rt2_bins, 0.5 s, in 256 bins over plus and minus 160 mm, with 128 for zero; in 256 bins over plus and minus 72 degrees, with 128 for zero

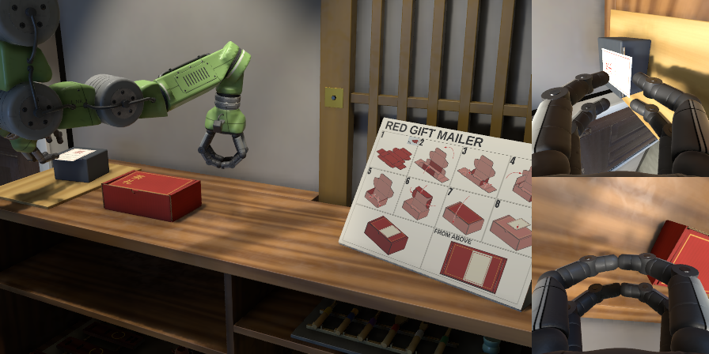R 525 -314 140, 0 14 -99, -34 93 13, 0, tips 18 -8 131, 18 4 131, -18 6 131, -18 -6 131. L 488 218 134, 84 12 -53, -53 -7 -85, 26, tips 18 21 146, 18 -21 147, -18 -21 147, -18 21 147. Base. Camera -675 -1100 572, 83 46 -31, 48 -88 -2

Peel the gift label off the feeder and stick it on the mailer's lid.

0 128 127 128 129 129 127 255 128 128 128 128 128 128 128 129 128 128 127 129 128 130 127 128 128 128 202 128 128 128 128 128 128 128 128 128 128 128 128 128 128 128
